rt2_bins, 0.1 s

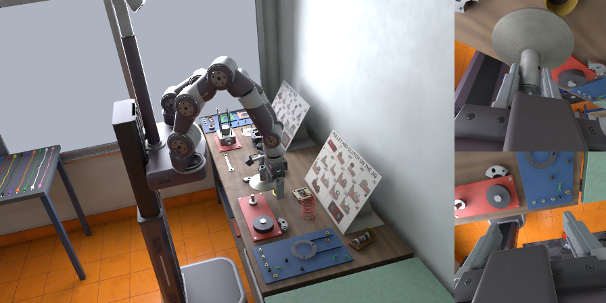R 354 -337 316, 0 0 -100, 0 -100 0, 94. L 408 10 149, -36 -17 -92, 43 -90 0, 33. Base. Camera 31 -1407 1188, 13 84 -53, 97 -22 -11

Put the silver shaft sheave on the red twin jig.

0 128 128 128 128 128 128 0 118 121 130 128 126 104 255 128 128 128
